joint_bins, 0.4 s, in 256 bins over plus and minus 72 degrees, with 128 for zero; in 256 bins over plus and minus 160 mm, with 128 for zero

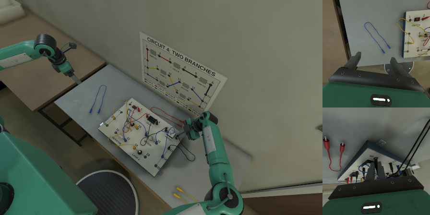R joints 82 35 -99 68 -55 86 69, 624 -194 61, -45 41 -79, -67 -75 -1, 9. L joints 77 83 -62 122 -88 94 -156, 466 424 256, 17 -5 -98, -25 -97 0, 90. Torso joints 598. Base. Camera 262 -276 898, 45 28 -84, 61 -79 6

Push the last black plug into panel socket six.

127 128 128 128 127 126 128 1 128 128 128 128 128 128 128 210 128 128 128 128
